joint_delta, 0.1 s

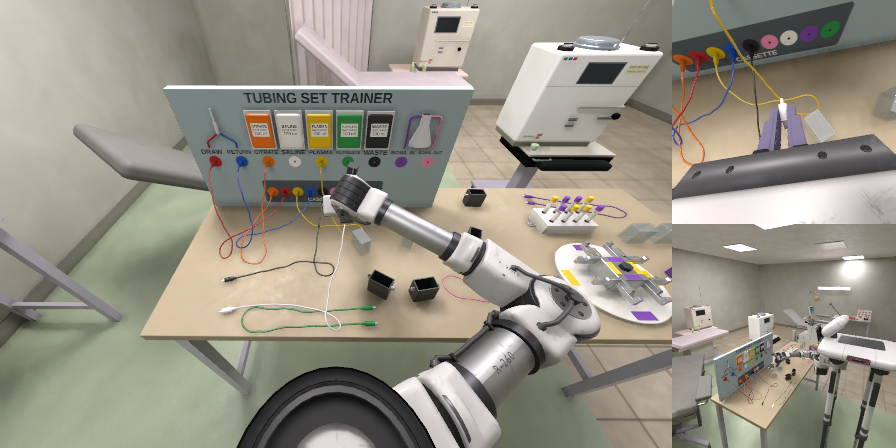R joints 66 83 -84 125 -126 76 56, 776 -21 157, 65 3 -76, 6 -100 1, 10. Torso joints 684. Base. Head 0 45. Camera 251 0 628, 71 0 -71, 0 -100 0

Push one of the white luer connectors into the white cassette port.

R474469462408444446478490 B500500500 E501500
